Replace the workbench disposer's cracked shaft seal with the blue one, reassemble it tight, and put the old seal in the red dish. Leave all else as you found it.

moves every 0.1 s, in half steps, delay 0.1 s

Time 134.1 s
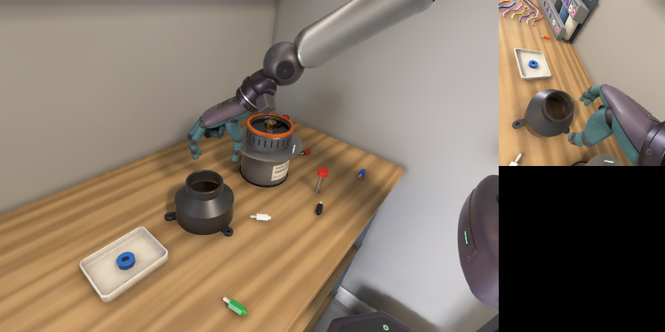C536 R489584378496600502401496510065t515508625i523591625m506587625r490540566l479539560e590480371

R559452592505570513500t500509500i500488500m500488500
R557454591507570511500t500509500i500488500m500488500
R556454589506570509500t500509500i500488500m500495500
R557460591508570508500t500503500i500495500m500495500
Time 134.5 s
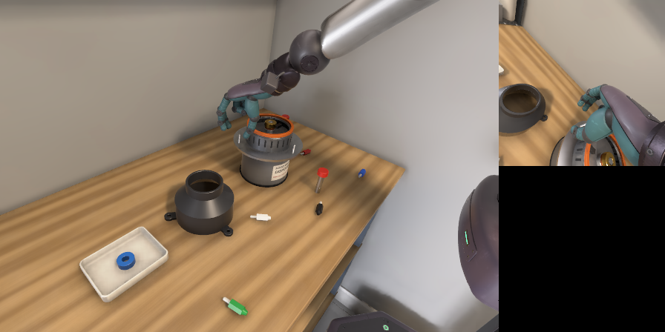C536 R499576395491599507415488551037t515521625i523575625m506571626r490540566l479539560e589470349

R559468592510570508500t500501500i500498500m500499500e441518393
R559476594512572507500t501511497i500494499m500492498r500501499l500500499e430536405
R559480594514574507500t501510498i500495499m500496499e423550419
R549496578514562505500t502522493i499489497m499490496r500501498l500501498
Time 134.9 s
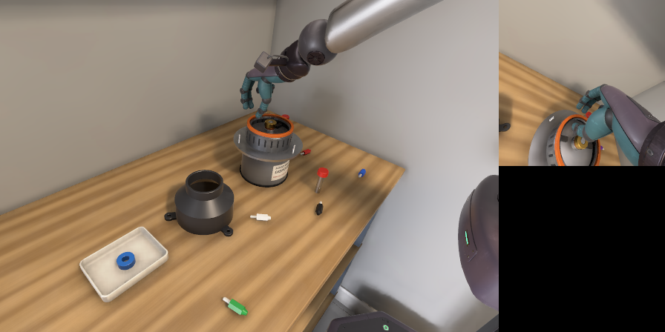C536 R509570412490598515445482582026t515527624i523568625m506567625r490540566l479539559e580472331

R535518555511544501500t499495502i500502501m500503501r500500501l500500501
R518530530506524498500t499491502
R510522514
hold
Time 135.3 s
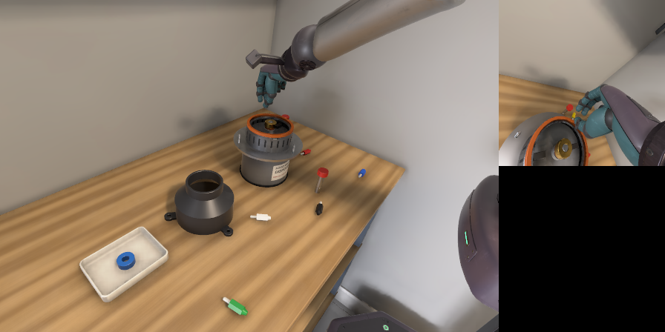C536 R516571423494597524473476593016t515533624i523564625m506564625r490540565l478539559e569480323

hold
hold
hold
hold
hold
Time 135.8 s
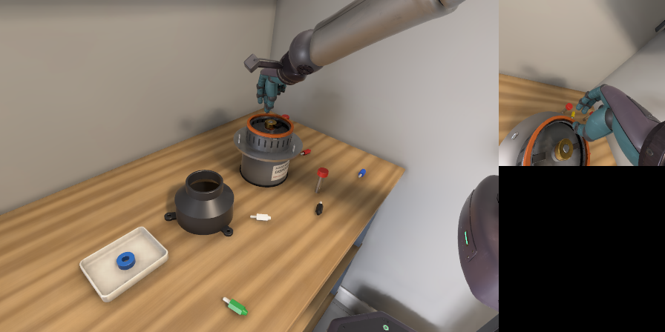C536 R516573424495597524474475593024t515528624i523566626m506566625r490540566l478539560e568482323

R502500501
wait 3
R505518503
R505538505
R505552505
R503548503
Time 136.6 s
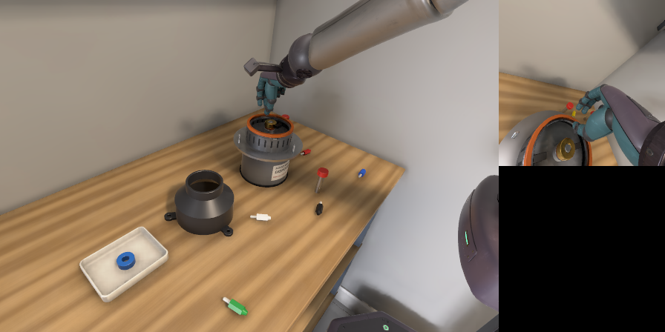C536 R516576424495597524473475593024t515528624i523566626m506566625r490540566l478539560e565484323

R502532501
hold
hold
R504502499
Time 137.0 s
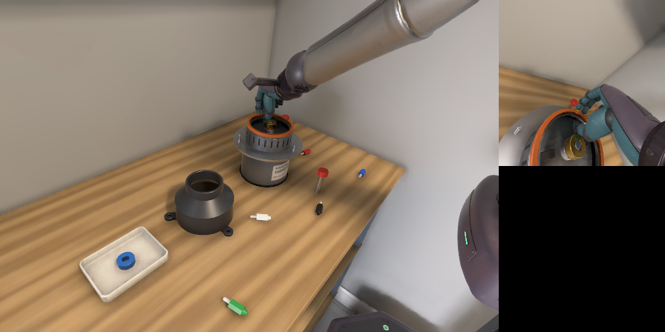C536 R516582425495597524474475593023t515529624i523566626m506566625r490540566l478539560e561488323

Rt500498501
Rt500503501i500494500m500495500
hold
Rt500504500i500493500m500495500
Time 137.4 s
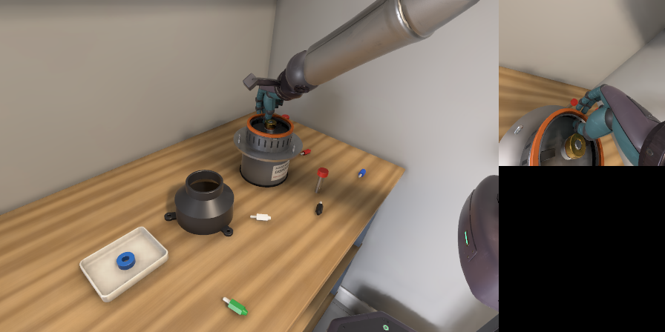C536 R516582425495597524474476593019t515530625i523564626m506564625r490540566l478539560e561488323

Rt500505500i500493500m500495500
Rt500505500i500493500m500495500
Rt500504500i500493499m500495500
Rt500505500m500495500
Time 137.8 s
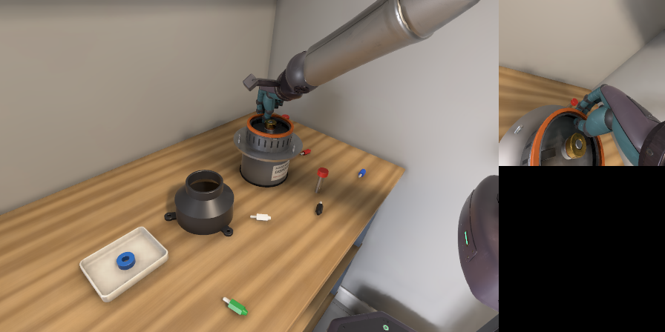C536 R516582425495597524474475593007t515535625i524556626m506558625r490540566l478539560e561488323

Rt500500499i500498499m500495500
Rt500503499i499497499m500499499
Rt501516494i498490497m499493496r500500499l501500498
Rt503530487i496484493m499487492r500500497
Rt505539479i495479490m498483489l501501497
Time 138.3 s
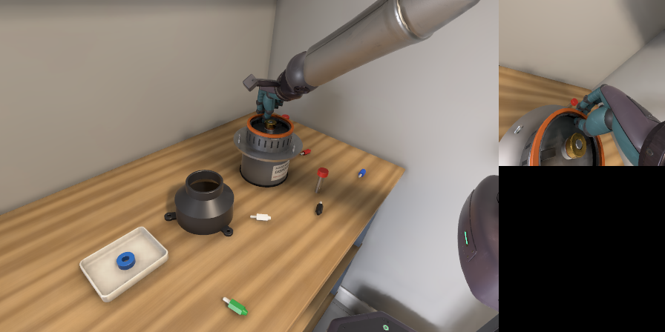C536 R516583425495597524474475593002t515537624i524554626m506555625r490540565l479539559e561488322

Rt505537480m498484490r500500497
Rm497486492r500500497l501500497
Rr500500497l500500498
Rr500500497l500500498
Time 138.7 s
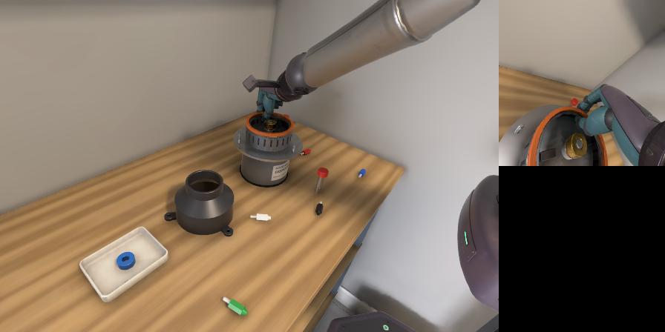C536 R516583425495597525474475593000t516540623i523552625m509552623r490540562l479539556e561489322

Rr500500497l500500498
hold
Rr500501497l500501498
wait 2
R504494499m496485492r499501499l500501499
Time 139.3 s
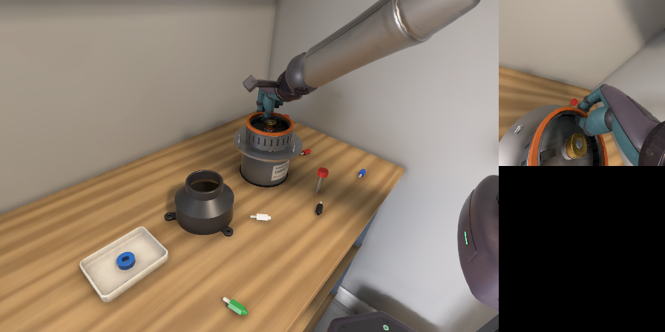C536 R516583425495597525474475593000t516541623i523552625m509553623r490541557l479540552e561489322

hold
hold
Rt505533482m498486492r500501499l500501499
hold
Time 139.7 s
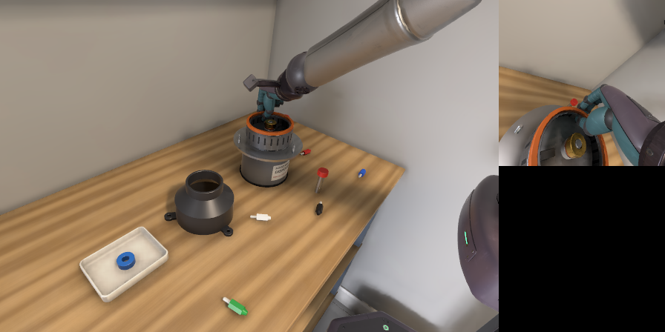C536 R517582425495597525474475593000t515541623i523553625m506552624r490542557l478541552e561489322

hold
Rr500501500l502498504
hold
hold
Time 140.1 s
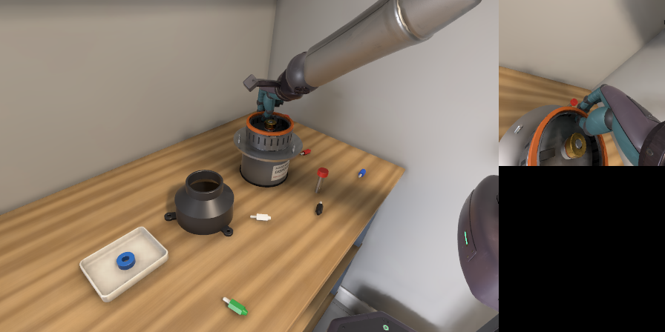C536 R517582425495597525474475593000t516541623i523552625m508552624r490543556l479541552e561489322

Rm497485492l501498503
Rl502498503
Rl502498503
hold
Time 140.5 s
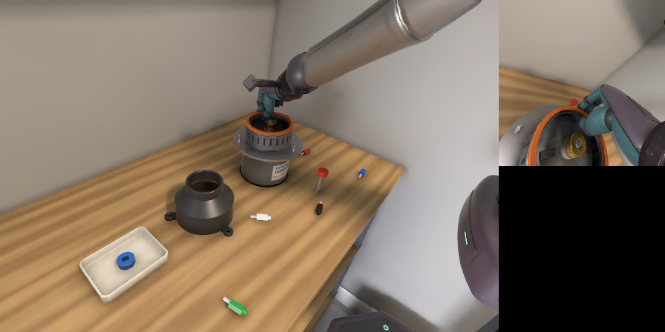C536 R517582425495597525474475593000t515541623i523553625m504552624r490543556l480538556e561489322

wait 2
R505484503497500505500
R506468507494498510500
R508446506
R505430505495498505500
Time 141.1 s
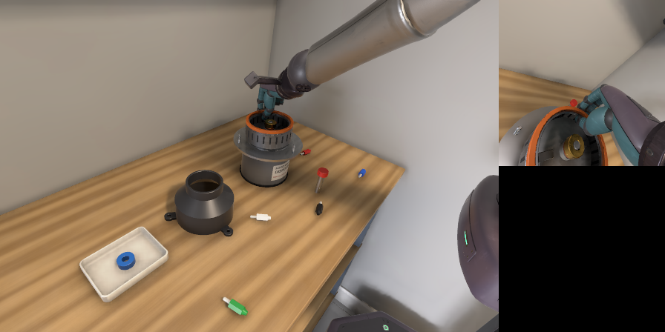C536 R517580425492597524474475593000t515541623i523553625m503551624r490543556l481538558e563486323

R502426499
R502434499
R504458499
R502478499498500501500
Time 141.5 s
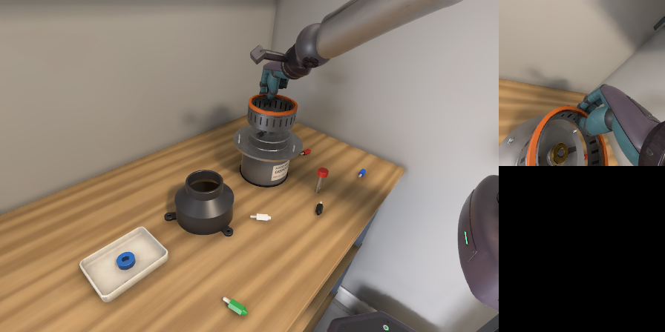C536 R517569425490597522474476593000t515541623i523553625m503551624r490543556l481538558e572478325

hold
R502496499
hold
hold
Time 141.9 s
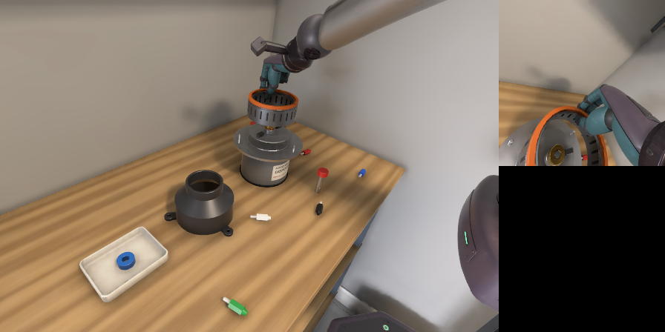C536 R517566425490597522474476594000t515541623i523553625m503551624r490543556l481538558e573477326

hold
hold
R502500499
hold
hold
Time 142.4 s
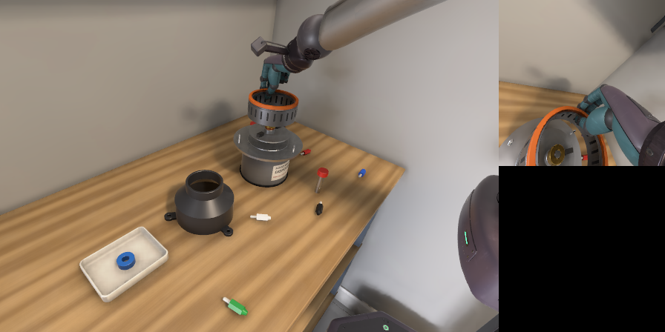C536 R517566425490597522474476594000t515541623i523553625m503551624r490543556l481538558e573477326

hold
R527490501498508501500
R552484503498518501500
R582480504498528501500
